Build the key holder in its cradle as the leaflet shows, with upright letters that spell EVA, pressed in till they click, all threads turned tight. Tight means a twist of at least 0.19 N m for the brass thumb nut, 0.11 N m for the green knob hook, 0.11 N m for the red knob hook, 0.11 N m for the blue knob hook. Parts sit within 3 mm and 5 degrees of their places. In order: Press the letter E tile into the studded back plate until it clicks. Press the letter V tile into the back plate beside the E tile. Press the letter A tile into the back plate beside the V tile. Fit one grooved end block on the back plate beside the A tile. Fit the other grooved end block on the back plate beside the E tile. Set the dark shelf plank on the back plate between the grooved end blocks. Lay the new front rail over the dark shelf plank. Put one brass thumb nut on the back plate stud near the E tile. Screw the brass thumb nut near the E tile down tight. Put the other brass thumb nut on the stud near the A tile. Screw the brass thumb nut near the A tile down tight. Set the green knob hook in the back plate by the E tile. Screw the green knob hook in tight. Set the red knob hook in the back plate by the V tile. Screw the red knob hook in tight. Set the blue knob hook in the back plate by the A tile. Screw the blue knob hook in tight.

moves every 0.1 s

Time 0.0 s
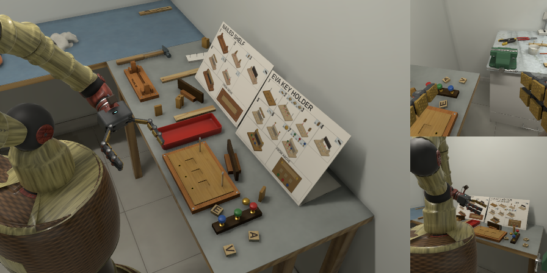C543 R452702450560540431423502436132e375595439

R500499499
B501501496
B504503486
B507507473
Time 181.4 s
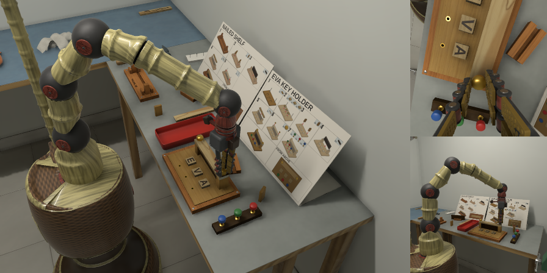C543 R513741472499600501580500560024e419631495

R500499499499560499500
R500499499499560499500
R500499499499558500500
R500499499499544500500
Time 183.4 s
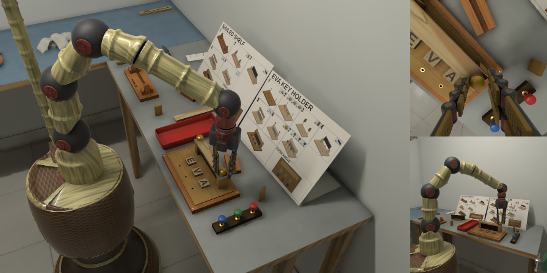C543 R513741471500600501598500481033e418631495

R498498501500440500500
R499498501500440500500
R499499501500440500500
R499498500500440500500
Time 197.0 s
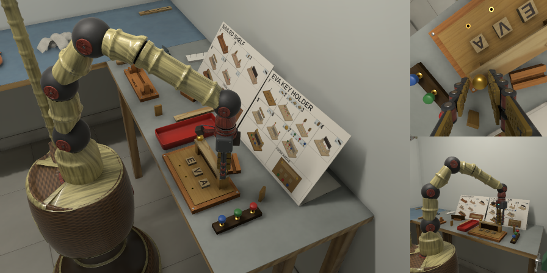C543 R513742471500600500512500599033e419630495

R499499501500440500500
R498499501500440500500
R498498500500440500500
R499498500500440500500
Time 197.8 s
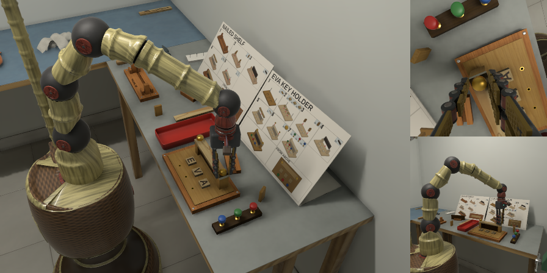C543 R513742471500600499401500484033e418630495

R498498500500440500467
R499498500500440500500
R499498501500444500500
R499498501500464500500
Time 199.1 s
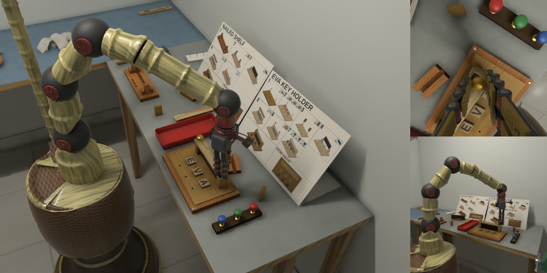C543 R513742471500600499439500421024e418630495

R498499500500560500500
R498499500500560500500
R499499501500560500500
R499499501500560500500
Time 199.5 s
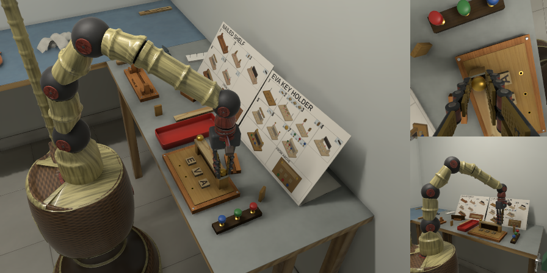C543 R513742471500600499400500495024e419630495

R499499501500560500500
R500499501500561500500
R500499501500561500500
R501499501500558500500
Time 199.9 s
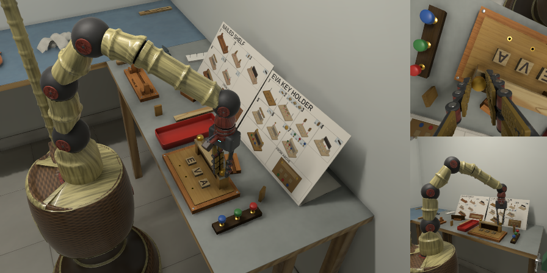C543 R512742471499600499433500574024e419630495

R501499500500544500500
R501499500500529500500
R501499500500522499500
R501499500500520499500
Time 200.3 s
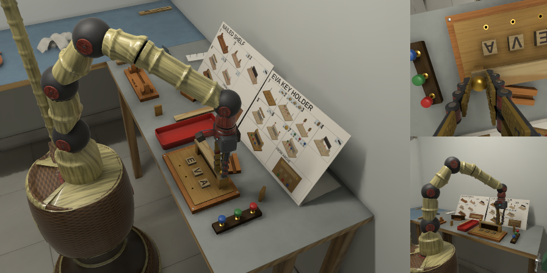C543 R512742472498600500477500597024e419631495

R501499499500520499500
R501499499500523499500
R501499499500536499500
R502499499500550499500
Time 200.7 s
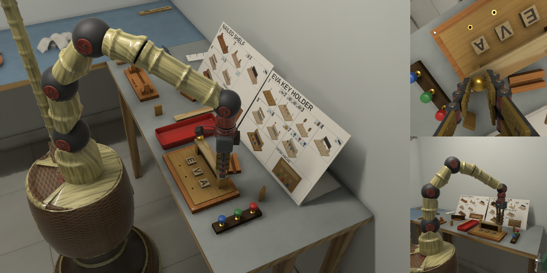C543 R512742472499600500515500599024e419631495

R502499499500558499500
R501499498499558499500
R501499498499545499500
R501499498499530499500
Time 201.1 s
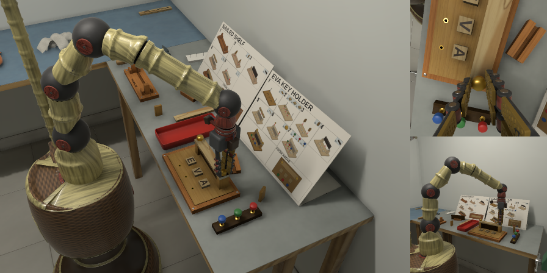C543 R513742472499600501580500560024e419631495

R501499498500522499500
R501499498500520499500
R501499498499519499500
R500499498499522499500
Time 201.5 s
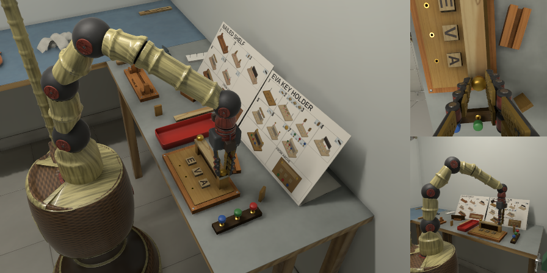C543 R513742472499600501593500537024e419630495

R500499497499536499500
R500499497499551500500
R500499497499559500500
R500499497499560500500
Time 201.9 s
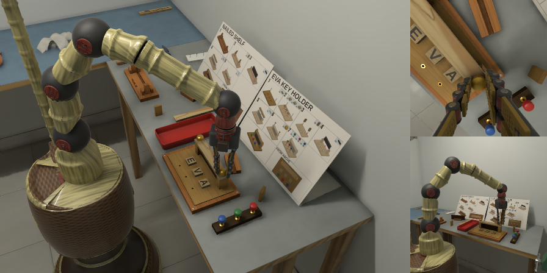C543 R513742472500600501595501469024e419630495

R499499497499560500500
R499499497499560500510
R499499498499561500509
R499499498499553501500
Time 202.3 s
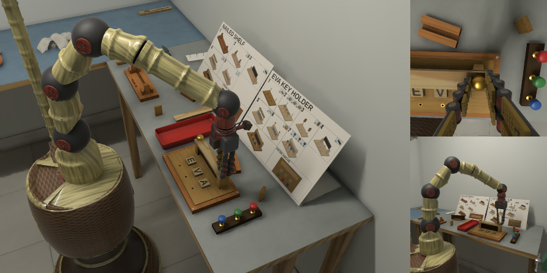C543 R513742472501600501537501407024e418630495

R498499498499512500500
R498498498499467500500
R498498498499444500500
R499498498499439500500
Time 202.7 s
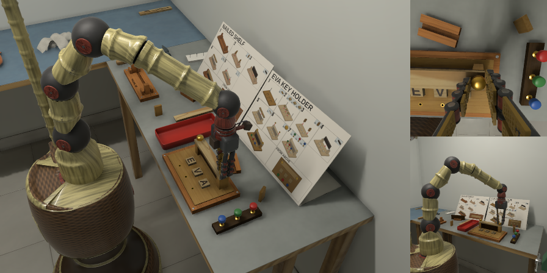C543 R513742471500600501556500417029e418630495

R499498500500438500500
R499498501500439500500
R499498501500440499500
R499498501500440499500
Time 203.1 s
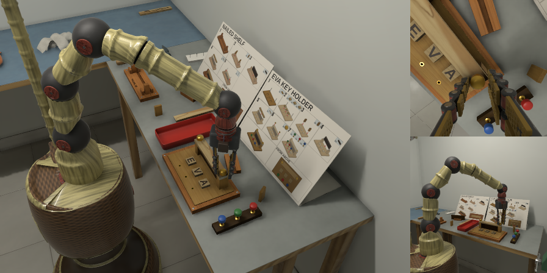C543 R513742471500600501598500480033e419630495

R498499500500439500500
R498499500500439500500
R499498500500440500500
R499498501500440500500
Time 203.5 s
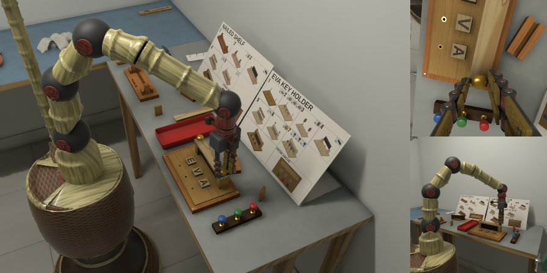C543 R513742471499600500570500571033e419630495

R499498501500440500500
R499498500500440499500
R499498500500440499500
R498498500500439500500
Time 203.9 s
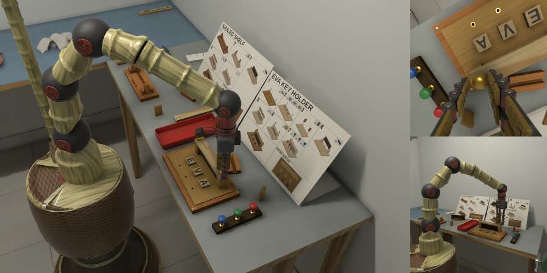C543 R513742471500600500491500600033e419630495

R498499501500439500500
R499499501500440500500
R499498501500440500500
R499498500500440500500
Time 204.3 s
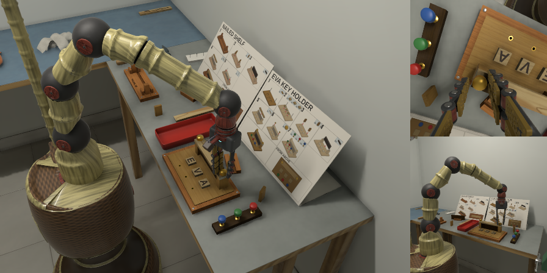C543 R513742471499600499418500557033e419630495

R498498500500440500500
R498498500500440500500
R499498501500439499500
R499498501500439499467
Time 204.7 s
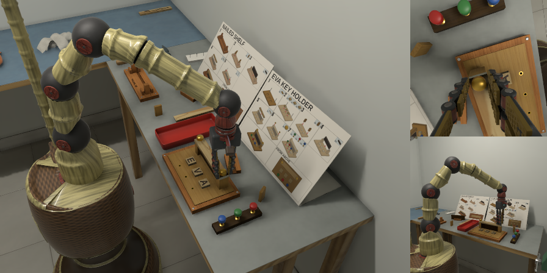C543 R513742471500600499404500473033e419630495

R498498501500440500500
R499498500500444500500
R499499500500464500500
R499499500500486500500
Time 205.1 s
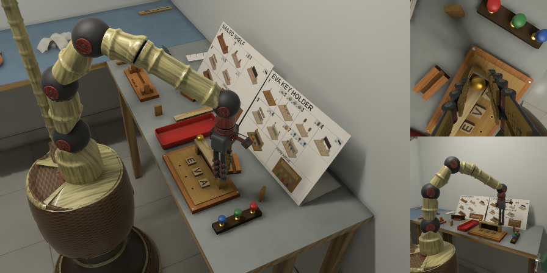C543 R513742471500600499447500415031e419630495

R498498501
hold
hold
hold
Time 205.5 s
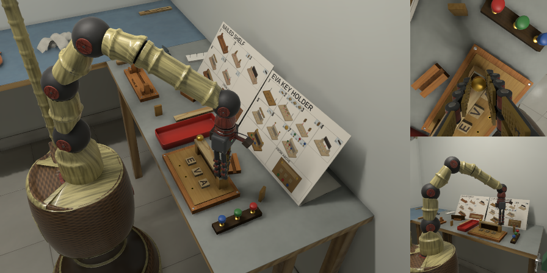C543 R513742471500600500449500414025e418630495

R498498500500524500500
R498498500500548500500
R498498500500559500500
R499498501500560500500
